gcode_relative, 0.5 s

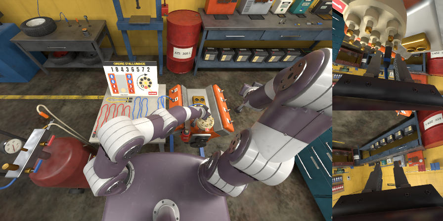R 446 -426 1274, 73 -46 -51, 53 85 -1, 29. L 462 -273 1021, 45 -54 -71, 76 65 -1, 32. Base. Head 0 57. Camera 12 -3 1746, 54 0 -84, 0 -100 0

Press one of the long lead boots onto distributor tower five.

T1 G91 G1 X0.0 Y-0.1 Z0.0
T2 G91 G1 X-30.5 Y38.3 Z55.8
